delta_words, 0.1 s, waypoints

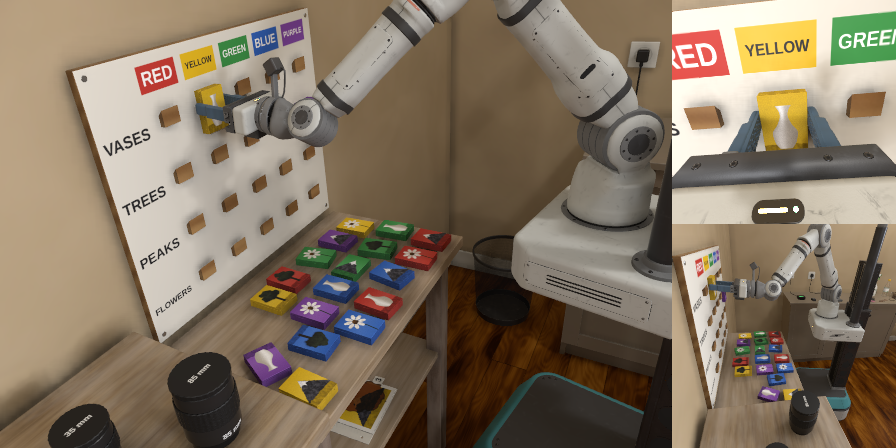R -255 257 991, -85 -8 52, 52 0 85, 55. Camera 1436, -4 47 88, 100 9 0

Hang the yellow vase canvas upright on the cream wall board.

R right 1 up 1 near 1 tipright 1 open 17
